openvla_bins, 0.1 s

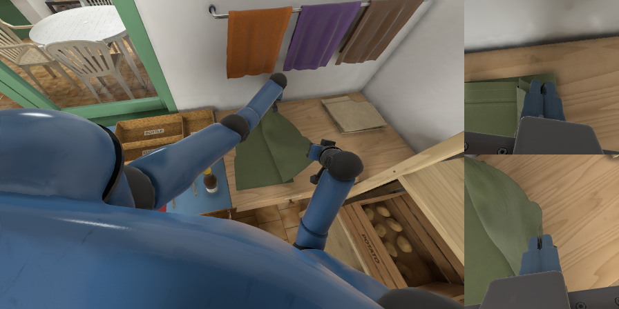R 323 -27 620, 16 -24 96, 97 20 -12, 3. L 204 -304 883, 7 -2 100, 99 10 -6, 5. Base. Head 22 60. Camera 1537, 0 -50 -87

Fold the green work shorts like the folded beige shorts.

131 124 124 133 130 131 6 132 126 125 135 130 129 6 128 128 128 128 128
